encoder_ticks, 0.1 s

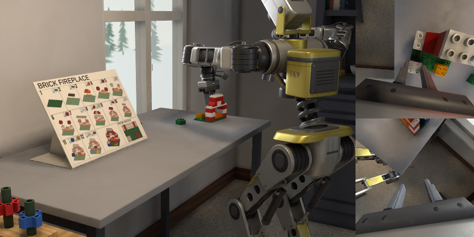R joints 115 60 -107 117 -71 77 -26, 391 -196 182, 3 23 -97, 99 -16 0, 50. L joints 88 8 -101 58 -78 82 -111, 523 35 51, -12 -5 -99, -37 93 0, 31. Torso joints 308. Base. Camera -1263 1273 479, 84 -50 -22, -51 -86 0
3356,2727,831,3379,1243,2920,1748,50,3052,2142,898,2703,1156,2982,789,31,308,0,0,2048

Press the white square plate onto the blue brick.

3356,2727,831,3379,1243,2920,1748,50,3051,2144,897,2708,1153,2978,793,0,308,0,0,2048
